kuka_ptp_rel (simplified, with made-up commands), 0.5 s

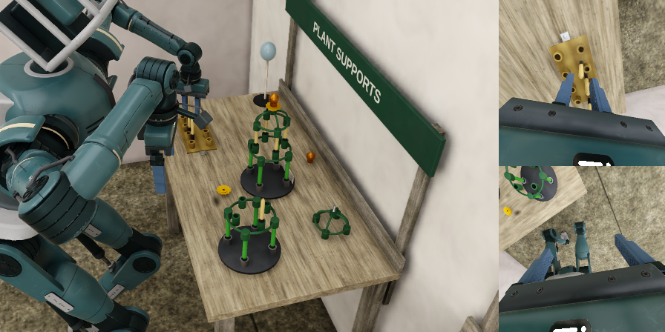R joints 133 55 -95 125 -53 100 -108, 300 -198 1061, 0 0 -100, 0 -100 0, 110. L joints 73 101 -96 119 82 -69 97, 279 461 764, 0 0 -100, -98 22 0, 29. Torso joints 298. Base. Camera 454 -1026 1740, 1 78 -63, 100 1 4

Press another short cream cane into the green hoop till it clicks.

L: PTP_REL {A1 -4.87, A2 -4.88, A3 -4.76, A4 -4.63, A5 -3.89, A6 8.93, A7 2.17}
L: GRIP(17.1)
